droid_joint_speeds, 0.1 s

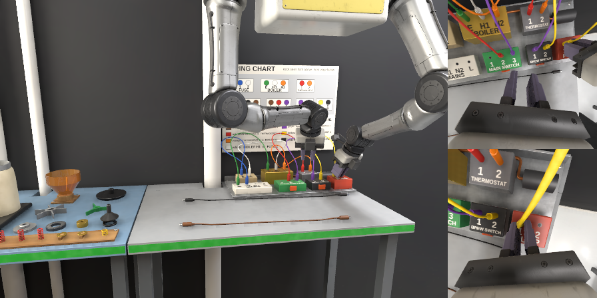R joints -34 8 -3 102 16 -40 -21, 223 -237 72, 45 16 -88, 33 -94 0, 11. L joints -9 8 -71 102 -28 -74 53, 177 -82 156, 44 -16 -88, -35 -94 0, 21. Torso joints 664. Base. Camera -770 379 368, 97 -16 -19, -16 -99 0

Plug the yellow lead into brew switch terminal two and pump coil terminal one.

[0.00, 0.00, 0.00, 0.00, 0.00, 0.00, 0.00, 0.73, 0.00, 0.00, 0.00, 0.00, 0.00, 0.00, 0.00, 0.78, 0.000, 0.000, 0.000, 0.00]
